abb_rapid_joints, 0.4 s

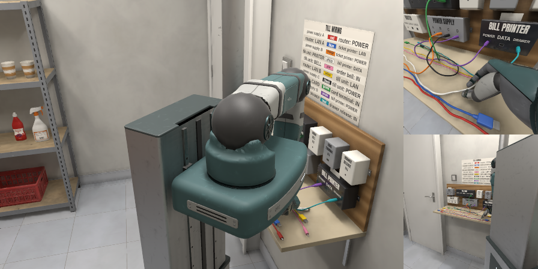R joints -95 87 108 -66 52, -20 456 895, -51 35 -79, 56 83 0, 4, tips 15 34 125, 16 61 125, 6 44 70. Torso joints 936. Base. Camera 341 -522 1664, -53 74 -41, 82 57 -3
MoveAbsJ [-95.5,86.8,108.3,-66.3,52.5], vmax, fine, tool0;
g_MoveTo 3.6;
Set_thumb [15.4,33.8,125.1];
Set_index [15.9,61.2,125.3];
Set_middle [6.3,43.7,70.5];
Set_torso [936.2];
Set_base [0.0,0.0,0.0];

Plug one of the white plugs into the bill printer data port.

g_MoveTo 13.4;
Set_thumb [15.3,26.9,124.7];
Set_index [14.9,67.2,125.3];
Set_middle [6.4,43.5,73.9];
